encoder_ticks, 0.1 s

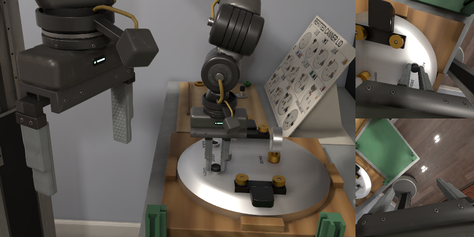R joints 100 44 -113 105 -72 3 150, 500 -329 336, 0 0 -100, 0 -100 0, 110. L joints 67 8 -112 77 -61 -17 -84, 464 89 95, 1 0 -100, -89 -46 -1, 19. Torso joints 946. Base. Camera 777 -625 567, -45 78 -43, 86 50 2
3186,2549,758,3246,1225,2079,3758,110,2815,2139,773,2923,1357,1860,1096,19,946,0,0,2048

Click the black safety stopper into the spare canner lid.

3185,2545,758,3237,1225,2083,3752,110,2804,2133,768,2899,1371,1864,1081,11,945,0,0,2048
